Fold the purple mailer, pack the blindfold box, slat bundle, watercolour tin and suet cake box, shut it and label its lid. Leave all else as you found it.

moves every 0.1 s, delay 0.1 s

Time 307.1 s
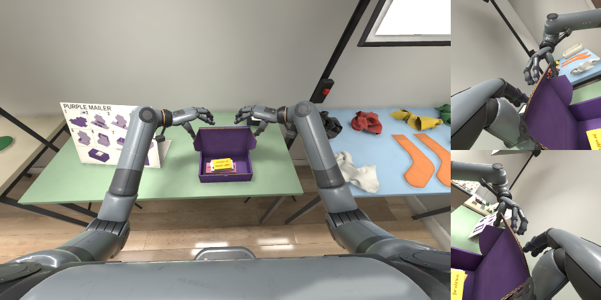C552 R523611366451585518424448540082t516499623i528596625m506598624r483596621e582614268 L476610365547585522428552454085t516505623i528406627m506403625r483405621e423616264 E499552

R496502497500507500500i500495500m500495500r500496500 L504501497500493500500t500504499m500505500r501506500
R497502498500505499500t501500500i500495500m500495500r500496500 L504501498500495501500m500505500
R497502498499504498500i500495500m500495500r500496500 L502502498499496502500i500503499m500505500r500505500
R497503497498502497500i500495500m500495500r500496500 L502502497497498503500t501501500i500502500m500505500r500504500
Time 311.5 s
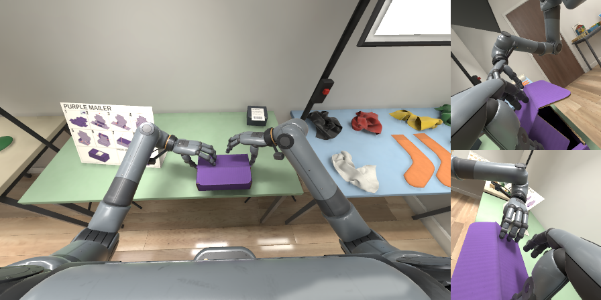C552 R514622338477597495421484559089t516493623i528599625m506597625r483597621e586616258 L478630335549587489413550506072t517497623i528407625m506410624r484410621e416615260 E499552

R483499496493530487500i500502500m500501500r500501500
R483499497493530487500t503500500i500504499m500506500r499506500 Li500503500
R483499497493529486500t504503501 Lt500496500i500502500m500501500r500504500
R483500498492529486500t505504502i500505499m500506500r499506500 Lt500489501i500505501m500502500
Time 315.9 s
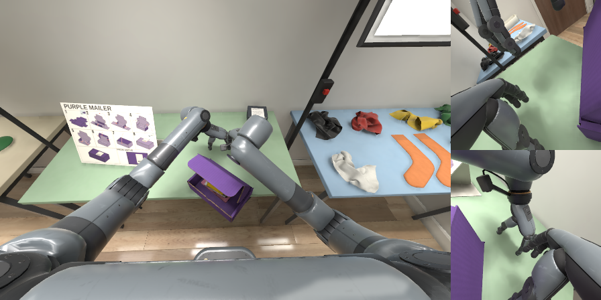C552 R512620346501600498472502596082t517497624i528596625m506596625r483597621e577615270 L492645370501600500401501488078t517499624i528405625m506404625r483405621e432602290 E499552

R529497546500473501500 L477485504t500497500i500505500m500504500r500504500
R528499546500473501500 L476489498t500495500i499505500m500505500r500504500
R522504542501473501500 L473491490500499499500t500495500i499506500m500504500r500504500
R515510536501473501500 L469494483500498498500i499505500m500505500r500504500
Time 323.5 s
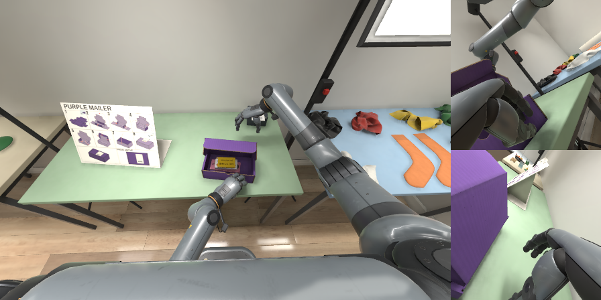C552 R528630385500600500404500527082t517497624i528596625m506596625r483597621e578591297 L518654323547574548449567446012t517467624i525439625m506439625r486439621e446621209 E499552

L504500507r500499500e504502506
Le502501502
L500500500
hold
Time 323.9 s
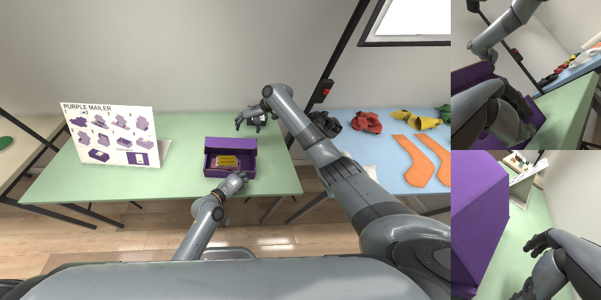C552 R528630385500600500404500527082t517497624i528596625m506596625r483597621e578591297 L519655325546574548449567446012t517467624i525439625m506439625r486438621e447621210 E499552

R502497500501500502500t500499500i500501500m500501500r500501500 L498499498t500501500i500499500m500499500r500499500
R510484502502500509500 L488493489500503500500e473499497
R518471503504500516500t500499500i500502500m500502500r500501500 L479488480500507500500t500503500i500497500m500498500r500498500e451496496
R521465500505500520500 L479487482500507500500t500503500m500497500r500497500e454494499
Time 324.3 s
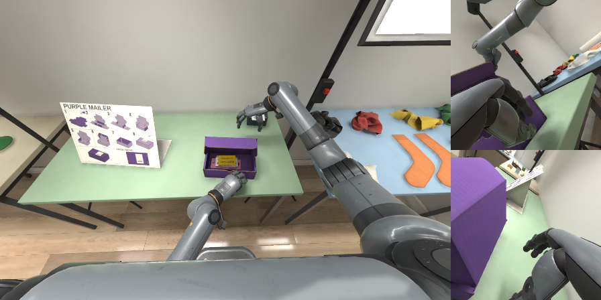C552 R530625385491600502404491527084t516496623i528597625m506597625r483597621e580592296 L516652322547574547447567448014t517468624i525438625m506438625r486438621e443621209 E499552

R520467492505499522500 L482490491499505500500r500498500
R516477476503497521500 L484491498499505500500t500504500i500496500m500496500r500496500
R511487460501495520500 L483491501500505501500t500502500i500498500m500498500r500498500
R506492449500494519500 L480491501500505501500t500506500i501494500m500495500r500495500
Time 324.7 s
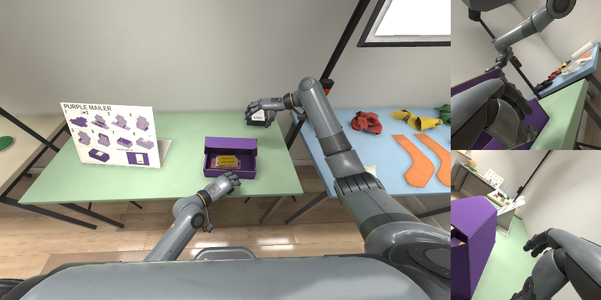C552 R536613378461592508411461522086t516496623i528598625m506598625r483598621e587596289 L508648318551575542443566452021t517472624i525435625m506434625r486434621e426619210 E499552

R503494446500493518500 L477490502500506500500t500502500i500498500m500498500r500498500
R499498453499494515500 L476489502499506500500t500506500i501494500m500494500r499494500
R494502465499495512500 L477488503499506500500t500502500i500498500m500498500r500498500e463484517
R487508477499497507500 L477489503499506500500t500507500i501494500m500493500r499494500
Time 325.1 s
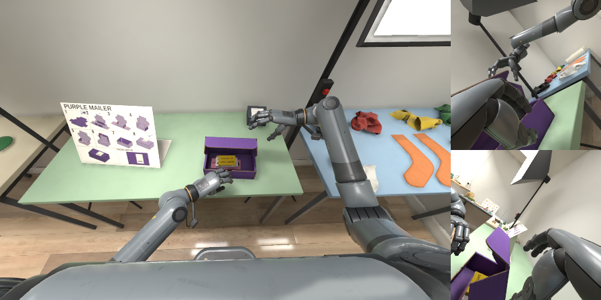C552 R537611358441580505421441515086t516496623i528598625m506598625r483598621e592607272 L499643319554575538438566457030t517476624i526430625m506430625r485429621e410614217 E499552

R482511486 L477489503500506501500t500502500i500499500m500499500r500499500
R486508493 L476489502500506501500t500507500i501494500m500494500r499494500
L476489502499506500500t500502500i500498500m500499500r500498500
L478488503499506500500t500507500i501493500m500493500r499493500
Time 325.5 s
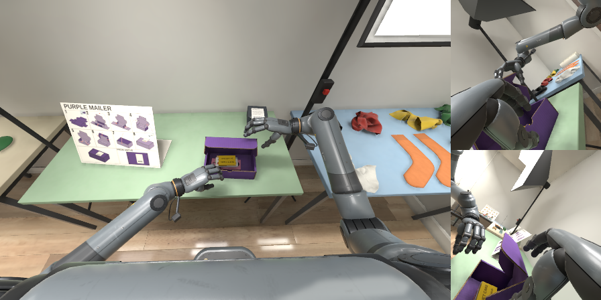C552 R531614353437578503423438514086t516496623i528598625m506598625r483598621e590611265 L488638319557576532434565463042t517482624i526424625m506424625r485424621e392602226 E499552

L479488503499506500500t500501500i500499500m500498500r500499500
L479488503499506500500t500507500i501494500m500493500r499494500
L479488504499506500500t500502500i500499500m500499500r500499500
L479487507500506501500t500507500i501493500m500494500r499493500
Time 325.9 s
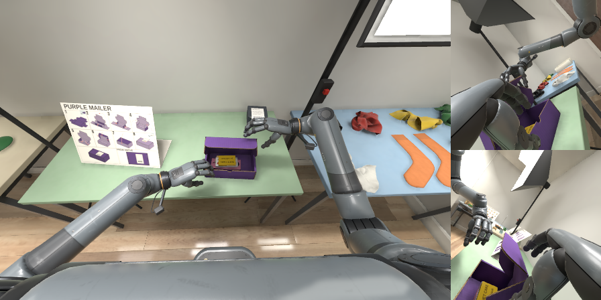C552 R531614353437578503423437514086t516496623i528598625m506598625r483598621e590611266 L479632321559576526430565469052t517487624i527420625m506419625r484419621e388597228 E499552

L480486511500506500500t500502500i500498500m500499500r500498500
L481483515499506500500t500507500i501493500m500493500r499493500
L481481518499507500500t500502500i500498500m500498500r500498500
L481481520500507500500t500507500i501493500m500493500r499493500
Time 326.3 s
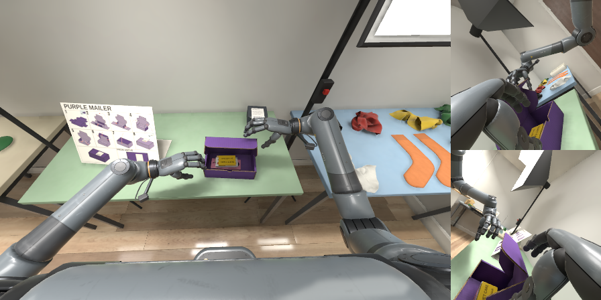C552 R531614353437578503423437514086t516496623i528598625m506598625r483598621e590611266 L471626325560577521428564474060t517492624i527415625m506415625r484415621e387597231 E499552

L481481520500507500500t500502500i500498500m500498500r500498500
L482482520500507500500t500507500i501493500m500493500r499493500
L485483520500506500500t500503500i500498500m500497500r500498500
L491484522499506500500t500508500i501493500m500492500r499493500
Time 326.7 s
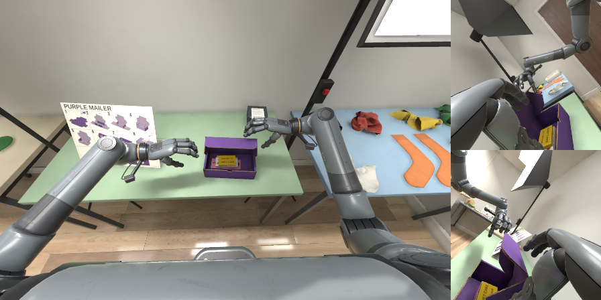C552 R531614353437578503423438514086t516496623i528598625m506598625r483598621e590611265 L463617335563577514425564483073t517498624i528408625m506409625r483408621e386596243 E499552

L498486525498507500500r499495500
L511489533497508500500
L523491540496509500500i500498500e519497558
L529495537496508500500
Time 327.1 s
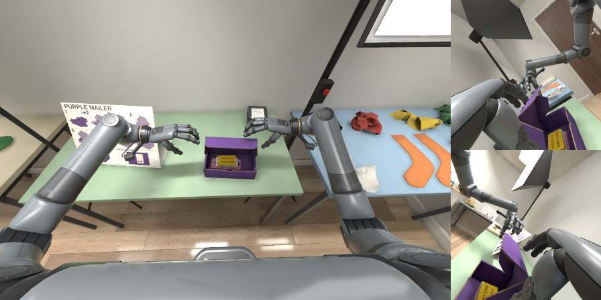C552 R531614353437578503423438514086t516496623i528598625m506598625r483598621e590611266 L465612346564577505424564489083t516503624i528404625m506403625r483404621e390596256 E499552

L529499527497505500500
L528504514499502500500
L525508504
L515506500
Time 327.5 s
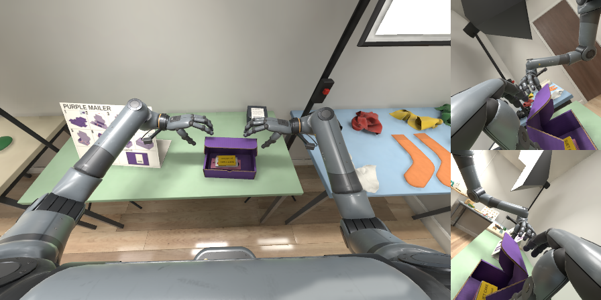C552 R531614353437578503423438514086t516496623i528598625m506598625r483598621e590611265 L479613355564576497424564492084t516504624i528403625m506403625r483403621e400596275 E499552

hold
L500500500500500500500
hold
R499501500t500502500i500498500m500497500r500498500 L501501499t500498500i500502500m500502500r500502500
R495505499500504500500t500505501m500499500 L507505498500497501500t500496501m500501500
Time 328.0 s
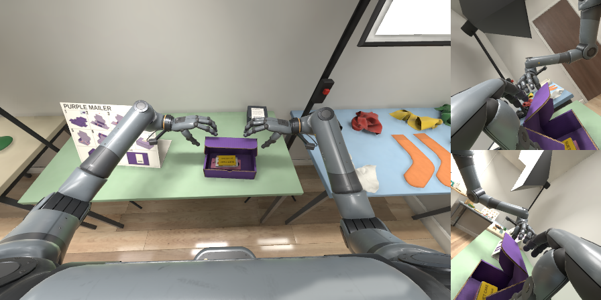C552 R531614353437578503423438514086t516496623i528598625m506598625r483598621e590611265 L480613355564577497424564492084t516504624i528403625m506403625r483403621e401596275 E499552

R492509498500508500500t501513501i500494501m500497500r500495500 L512509497500494501500t501488501i500506501m500504500r500504500
R493508497500509501500t500503500i500496500m500496500 L509508497500493500500t500497500i500503500m500504500
R495505497500508502500t500505500i500497500m500498500r500495500 L505504498500493499500i500503500m500505500r500504500
R497503498500507502500t500505500i500497500m500497500 L503503499500492499500t500506499m500504500r500504500
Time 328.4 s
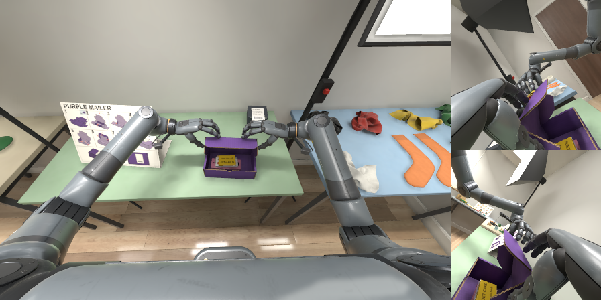C552 R529617352437577509426437522073t517504624i528592625m506594625r483593621e588614259 L484617355564577502424563485072t517496624i528408625m506407625r483407621e400599271 E499552

R497503499500508501500t500503500i500499500m500499500 L502504499500492500500i500503500m500505500r500504500
R497504499499509499500t500504500i500497500m500497500r500496500 L502504498500491501500r500503500e491499489
R497506497499509498500t500503500i500497500m500497500r500496500 L502506496500492502500i500503500m500502500
R498508494500504499500r500496500 L500508493500498500500t500493501m500502500r500503500
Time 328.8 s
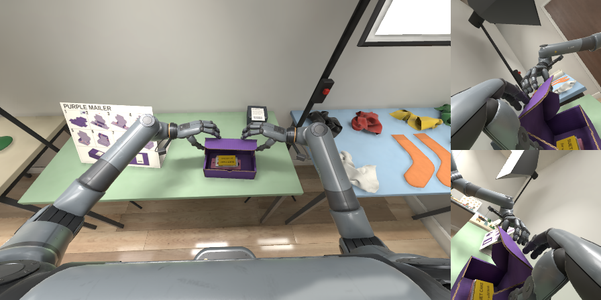C552 R528619352439577516429437532068t517507624i527590625m506592625r484589621e587616253 L485618354563577510426563476074t517501624i527410625m506412625r484412621e397599266 E499552

R499509492501497501500t500504500i500497500m500497500r500497500 L499509492500504499500r500503500
R500510492501490502500 L499510493500509499500r500503500
R501510493500487501500t501504500i500497500m500498500r500498500 L500510493500513500500i500503500r500502500
R501510494500485498500t501504500i500497500m500498500r500498500 L500509493500515502500i500504500m500501500r500502500
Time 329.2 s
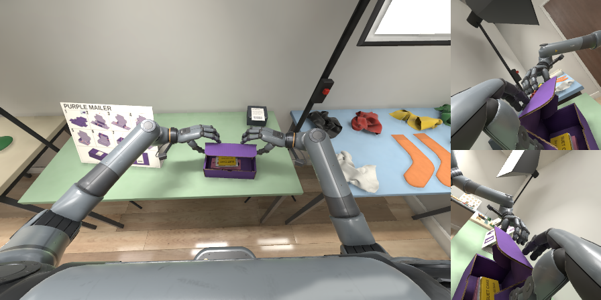C552 R527622349437577514428436528063t516508624i527588625m506589625r484586621e587617252 L484621351564577507425563480068t517496625i527410625m506414625r484414621e398600266 E499552

R500510493499484495500t500502500i500498500 L499509493500516504500
R500510493499484493500t499500500i500499500m500500499r500501500 L499510494500515506500t500497500i500502500
R500510494500485492500m500501500r500501500 L499511494500515508500m500501500r500501500
R500510494501487492500t500498500i500501500 L499511494501514509500i500501500r500502500
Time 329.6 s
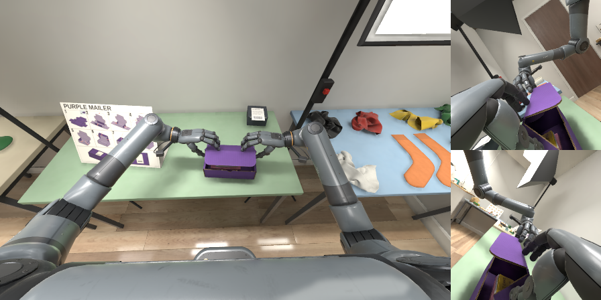C552 R527627345441580499420441511060t517510624i527587625m506587625r484584621e589614260 L484626348560580493420560498065t517494625i527413625m506414625r484416621e402599273 E499552

R500510494501489491500t500498500i500502500m500502500r500502500 L499510494502511509500t500498500i500502500m500502500
R500506497500493494500t500498500m500502500 L499506496501506506500t500504499i500498500m500495500r499493500
Ri500501500r500502500 Li500497500
R500500499 L500500500
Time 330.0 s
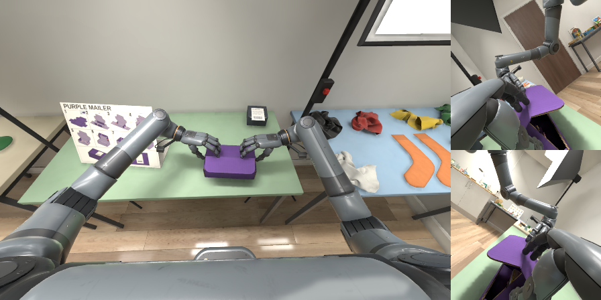C552 R528631343450586491413450497064t516508624i527589625m506589624r484586621e590611265 L483630345548586486414550512063t517493625i527412625m506415625r484416621e404597278 E499552

Rt500499500 Li500498500
R500500500
hold
L501500500
Li500501500
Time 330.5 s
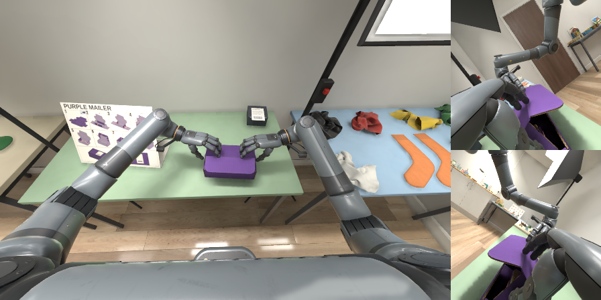C552 R528631343451586491413450497066t516507624i527590625m506590625r484587621e590611266 L484630345548586486414550512071t517497624i528409625m506410625r484410621e404596278 E499552

L501500500
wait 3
R502485500t500498500i500502500m500502500r500502500 Li500501500
R504471500t500497500i500503500m500503500r500503500
R506464500t500495500i500503500m500504500r499507500
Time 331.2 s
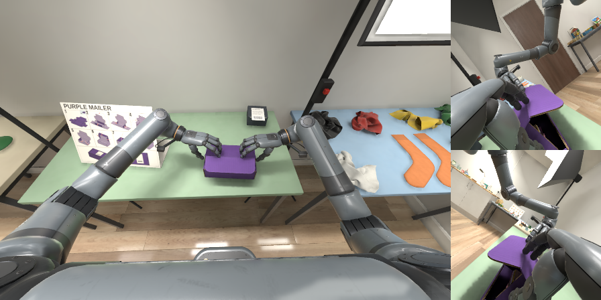C552 R528628343451586491413450497067t516507624i528590625m506590625r484587621e591610266 L484630345548586486414550512071t517497624i528409625m506410625r484410621e404596278 E499552

R505466500500501499500t500495500m500502500
R500474500498507497500t500494500i500503500m500503500r499506500 Li500502500
R494484500495514494500t501495500i500503500m500503500
R488494500493522490500t501495500i500504500m500504500r500503500
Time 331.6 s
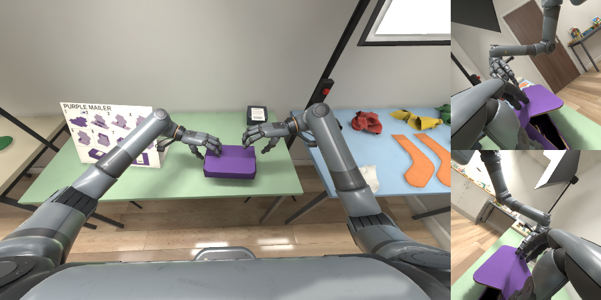C552 R529614343453588493412453505078t516500624i528594625m506595625r483595621e594608266 L484630345548586486414550512071t517497624i528410625m506410625r484410621e404596278 E499552

R485501501492527488500t500496500i500504500m500504500r500503500
R484503501491529487500t500496500r500503500
R483504501491530487500t500496500i500503500m500504500r500504500e498503495
R482504502492530487500i500502500e493504501
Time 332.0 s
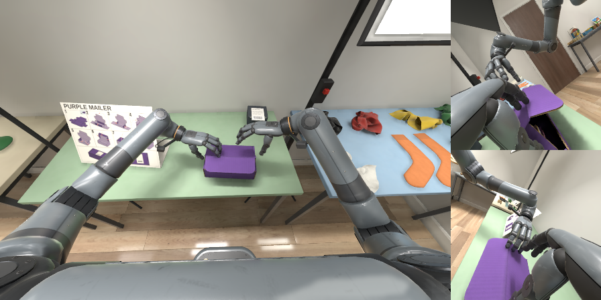C552 R524614343466594496413470540087t517495624i528599625m506599625r483598621e597608262 L484630346548586486414550512070t517497624i528410625m506410625r484410621e404596279 E499552

R482504502492530487500t500497499i500503500m500504500r500504500e489504508
R482504502492530487500i500502500e484504515
R482504503491530487500t500498500i500502500
R482504503491530486500t500497499i500502499m500502500r500503500
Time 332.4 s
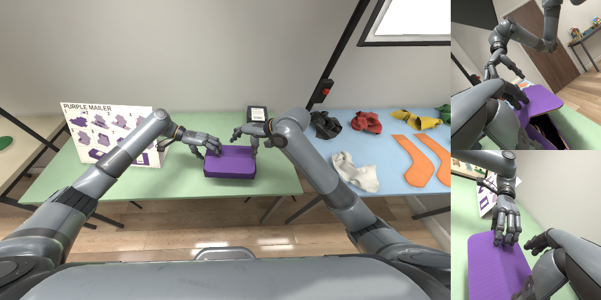C552 R517616344485599494441496581094t517492623i529602625m506603625r482603621e590610268 L484630346548586486414550512070t517497624i528410625m506410625r484410621e404597279 E499552

R483505503491530486500t500498500r500502500
R485506503491530486500t500497499i500503499m500504500r500503500
R486507502492528486500t501500500i500501500m500501500r500500499 Li500502500
R490508501495518491500r500499500
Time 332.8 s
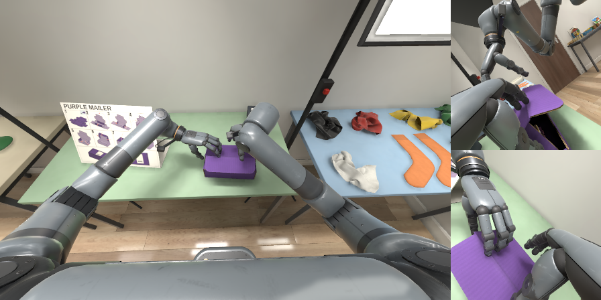C552 R511618345497599485478514596096t516489623i529604624m506605625r482605621e580609278 L484630345548586486414550512071t517497624i528410625m506410625r484410621e404596279 E499552

R494509499499507496500t500502501i500496501m500497500
R498510498t500505501i500496501m500499500r500497500
R499511497501498499500t500512503i500494502m500498501r500495500
R499511498t500504501i500497500m500496500
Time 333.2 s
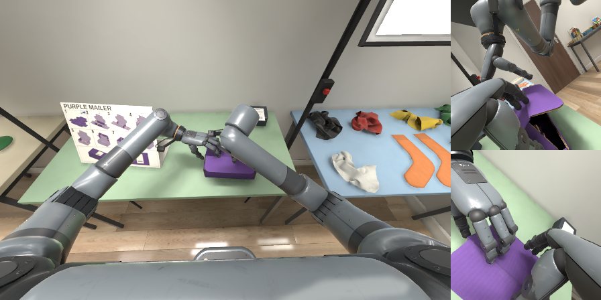C552 R508622345503598481495519598096t517490623i529602625m506604625r482604621e574609281 L484630345548586486414550512071t517497624i528410624m506410625r484410621e404597279 E499552

R499511498501499500500t500505501i500496501m500498500r500495500 Li500502500
R500511498501499500500t500513502i499491501m500495500
R500510498501498500500t500499499i500501498m500498499
R500506498m500496500
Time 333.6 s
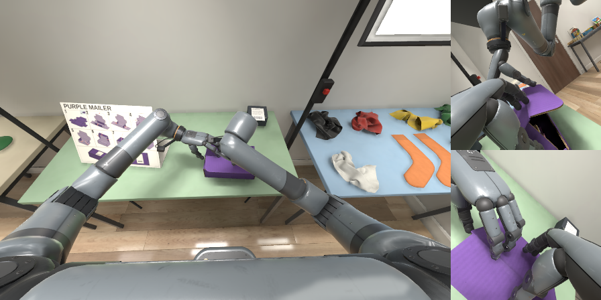C552 R508627344504598483493518598076t517503626i527591628m506600625r483597621e576611278 L484630345548586486414550512070t517497624i528410624m506410625r484410621e404597279 E499552

R500502499t500493498m500497500
Rt500500499i500504499 Li500502501
Rt500517501i500493501m500494500
Rt500499500i500499500m500500499 L499499500t500501500i500501501m500499500r500499500
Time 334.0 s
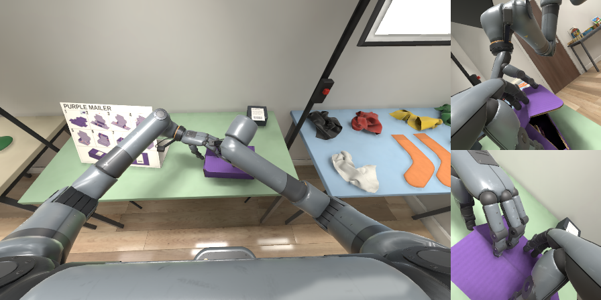C552 R508628343504598483492517598083t517497624i528597625m506597625r483597621e576611278 L484630345548586486414550512070t517497624i528410624m506410625r484410621e404597279 E499552

Rm500501500 L493491505
R500500500t500491499 L486484511501499501500t500502500i500499500m500497500r500497500
L487484518501494508500t500502500i500499500m500498500r500498500e492484508
L492490524501488515500t500503500i500497500m500497500r500497500e491480510
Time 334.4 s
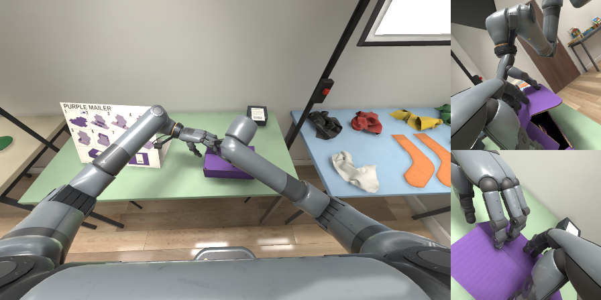C552 R508628343504598483492517598082t517498624i528596625m506597625r483597621e576611278 L480626349547587487413548511073t517498624i528410625m506408625r483408621e402593280 E499552

L497495530502483520500i500497500
L500499533502481523500t500503500i500497500m500498500r500498500
L503501534503481524500
Rt500500499 L504504535503483522500t500502500i500497500m500498500r500498500
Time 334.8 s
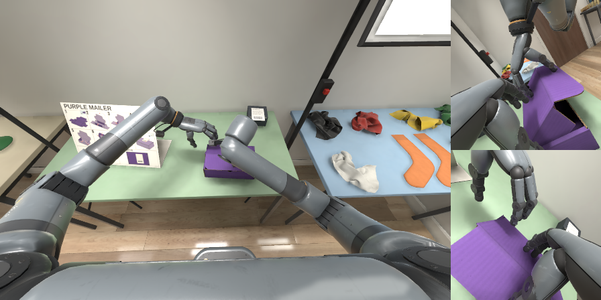C552 R508628343504598483492517598083t517497624i528596625m506597625r483597621e576611278 L478624362520598497403519488079t517501624i528406625m506406625r483406621e402584288 E499552

L507509539502492514500m500498500
L511515541502503505500t500502500i500497500m500497500r500497500
L515517533501507501500
L520517523501507501500t500502500i500498500m500497500r500497500
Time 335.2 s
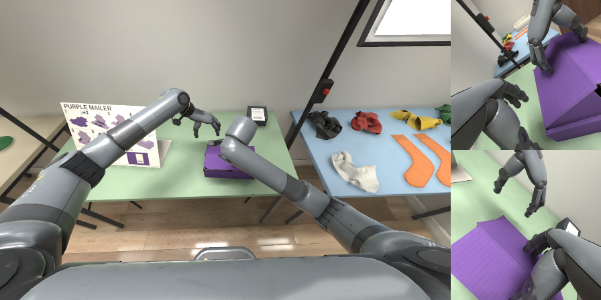C552 R508628343504598483492517598083t517497623i528596625m506597625r483597621e576611278 L480628377504600500402503480083t516503624i528403625m506404625r483404621e412581297 E499552

Rt500500501 L529518512501506501500
L538520504501505501500t500502500i500498500m500498500r500498500
L544522500501505501500
L544522500501505501500t501502500m500498500r500498500
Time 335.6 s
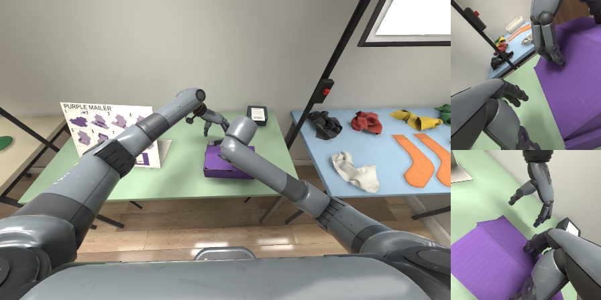C552 R508628343504598483492517598083t517496623i528596625m506597625r483597621e576611278 L492636383503600500401502489088t516505624i528401625m506401625r483401621e429580304 E499552

Rt500501500 L533523498500504501500
L521522496
L510520493501501500500
L502517492
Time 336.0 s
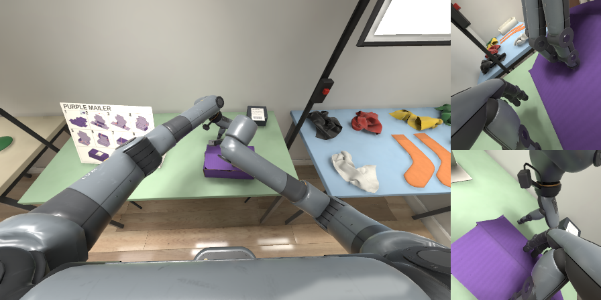C552 R508628343504598483492517598083t517496624i528596625m506597625r483597621e576611278 L507647382501600499400501495091t517507624i528400625m506399625r483399621e446582305 E499552

L499510491
Rt500501500 L499504491
L500501493
Rt500502500 L500500497
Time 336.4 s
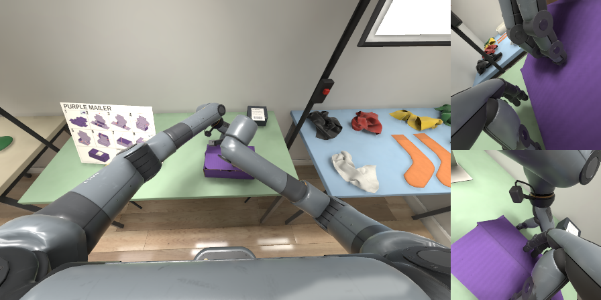C552 R508628343504598483492517598083t517497623i528596625m506597625r483597621e576611278 L507651378501600500400501495091t517507624i528400625m506399625r483399621e442585303 E499552

hold
hold
hold
Rt500501501
Le499496502
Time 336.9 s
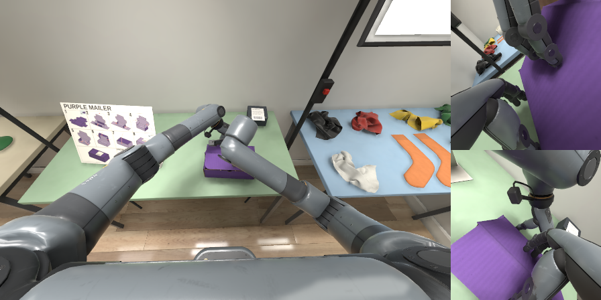C552 R508628343504598483492517598083t517497623i528596625m506597625r483597621e576611278 L507651378501600500400501495091t517507624i528400625m506399625r483399621e442585303 E499552

hold
L499500500
hold
Ri500499500
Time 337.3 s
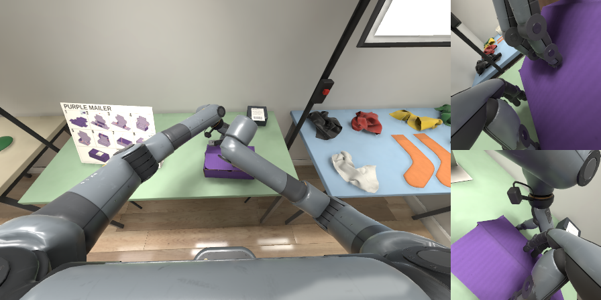C552 R508628343504598483492517598083t517497624i528596625m506597625r483597621e576611278 L507651378501600500400501495091t517507624i528400625m506399625r483399621e441585304 E499552

R500501500501500501500t500506501i500495501m500498500r500497500
R500503500506500501500t501518501i499489501m500494500
R500505500511499502500t501532500i499482501m500490500r500495500
R501507500513498503500t502533498i499482500m500491500r500495500
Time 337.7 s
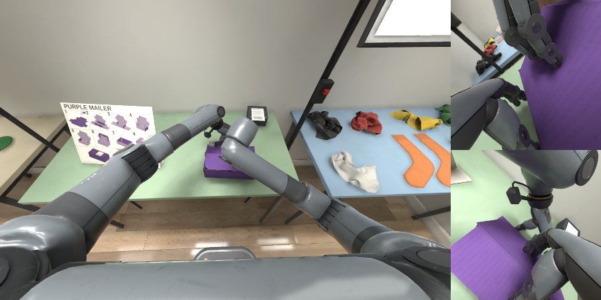C552 R508629344503599486492514599076t517501625i528593625m506595625r483595621e577611276 L507651378501600500400501495091t517507624i528400625m506399625r483399621e441585304 E499552

R501508502513498503500t501519499i499491500m500496500
R501508504513498503500t501513496i499491498m500492499r501493500 Li500499499
R501508506511498503500t501515495i499485497m500485498r501489500
R501508509t500510497i499490498m500487499r501484500
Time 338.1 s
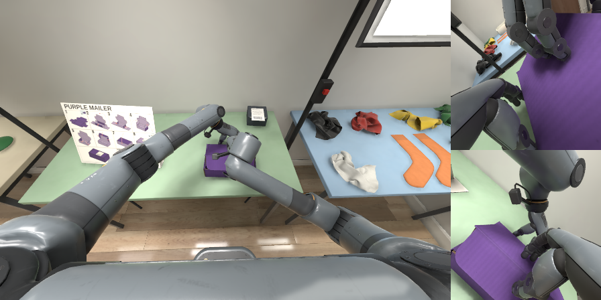C552 R508631345499600505489495599046t517520625i526578625m506586625r484589621e583613270 L507651378501600500400501495091t517507623i528401625m506399625r483399621e441584304 E499552

R501509512501500500500t500504499i500497500m500494500r501485500
R502511513499501499500t500504500
R502513512t501507499 Li500498500
R502513507503500500500t500508499i500501500
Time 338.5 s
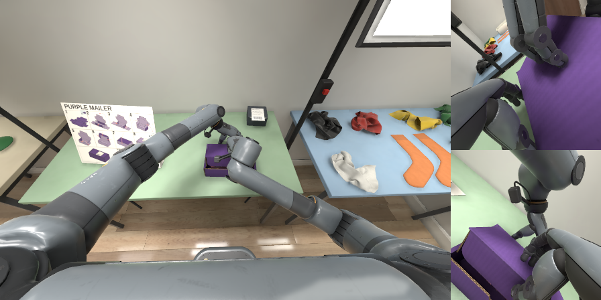C552 R508634348497599510488490599043t517514624i526573624m506574624r485572621e583613269 L507651378501600500400501495091t516507624i528401625m506399625r483399621e441584304 E499552

R502513501507500501500t500509499m500501500 Li500498500
R502513496509500502500t500509499
R502512494508499502500t500508500m500502501
R501509496
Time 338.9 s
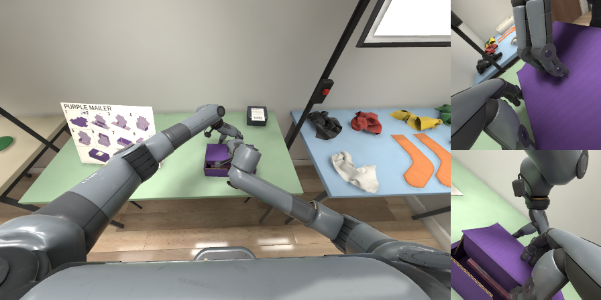C552 R508638348495598519489480597048t517510624i526575624m506576624r485571621e586614263 L507651378501600500400501494092t516507624i529399625m506399625r483399621e441584304 E499552

R501505499501500500500t499507500i500499500 Lt502501500
Ri500499500
Li500500499
Li500501499
